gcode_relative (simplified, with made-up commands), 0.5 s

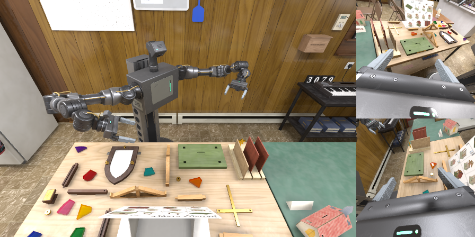R 408 -452 345, 50 73 -47, 81 -59 -5, 110. L 559 290 293, 18 -90 -39, -98 -19 0, 110. Base. Camera 955 -738 882, -53 58 -62, 74 68 1

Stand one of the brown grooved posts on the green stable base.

T1 G91 G1 X1.8 Y1.2 Z0.4
T2 G91 G1 X-0.7 Y2.4 Z0.1
M100 (base) 0.0 0.0 -3.2
